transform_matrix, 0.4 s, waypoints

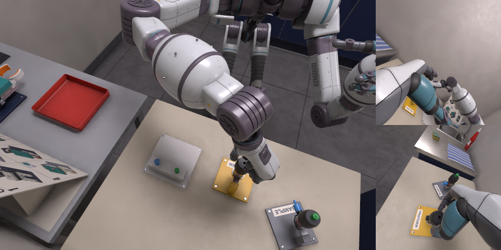R 842 -94 137, -17 -21 -96, 53 80 -27, 31, tips 22 23 153, 21 94 155, 8 54 92. L 629 113 362, 8 -100 -5, -99 -8 -6, 119, tips 21 13 152, 30 -130 154, 6 -130 154. Camera 1098 -239 744, -52 -5 -85, -12 99 2
right matrix: -0.828 0.534 -0.168 0.842 0.560 0.802 -0.208 -0.094 0.024 -0.267 -0.964 0.137; gripper: 0.031; thumb: 0.022 0.023 0.153; index: 0.021 0.094 0.155; middle: 0.008 0.054 0.092
left matrix: -0.060 -0.995 0.082 0.629 -0.058 -0.079 -0.995 0.113 0.997 -0.064 -0.053 0.362; gripper: 0.119; thumb: 0.021 0.013 0.152; index: 0.030 -0.130 0.154; middle: 0.006 -0.130 0.154

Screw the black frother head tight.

right matrix: -0.971 -0.236 0.041 0.840 -0.238 0.935 -0.263 -0.092 0.024 -0.266 -0.964 0.138; gripper: 0.030; thumb: 0.021 0.023 0.153; middle: 0.009 0.054 0.092
left matrix: -0.060 -0.995 0.081 0.629 -0.058 -0.078 -0.995 0.113 0.997 -0.064 -0.053 0.362
